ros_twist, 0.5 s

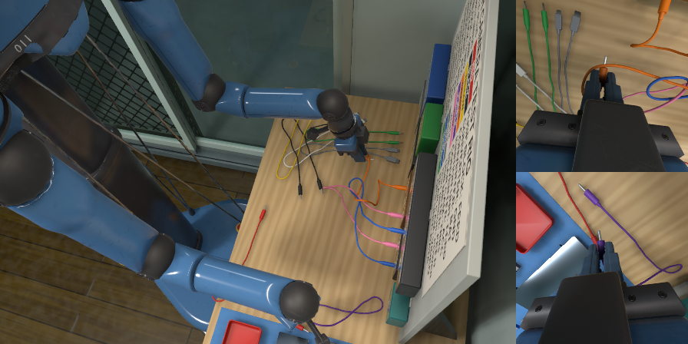R 469 -218 102, -13 8 -99, 50 87 0, 11. L 537 221 111, 33 0 -94, 0 -100 0, 11. Base. Camera 599 -380 1156, -27 41 -87, 95 28 -16

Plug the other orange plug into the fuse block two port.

right_twist: {linear: {x: 0.000, y: 0.000, z: 0.000}, angular: {x: 0.00, y: 0.00, z: 0.00}}
right_gripper: {position: 0.000}
left_twist: {linear: {x: 0.151, y: 0.000, z: -0.018}, angular: {x: -0.01, y: -0.01, z: 0.00}}
left_gripper: {position: 0.000}
cmd_vel: {linear: {x: 0.000, y: 0.000}, angular: {z: 0.000}}
